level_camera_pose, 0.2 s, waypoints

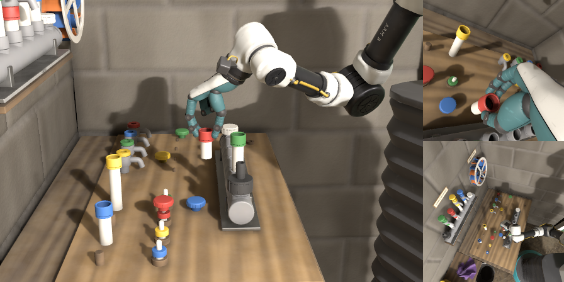R -13 369 1117, 0 100 0, -88 0 47, 25, tips 16 25 124, 24 65 126, 6 65 125, -10 43 56, -22 42 51. Base. Camera 552, 0 33 94, 100 0 0
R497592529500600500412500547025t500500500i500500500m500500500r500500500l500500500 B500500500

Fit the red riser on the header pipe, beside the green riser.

R507593538500600500418500557011t501520494i498488496m500493497
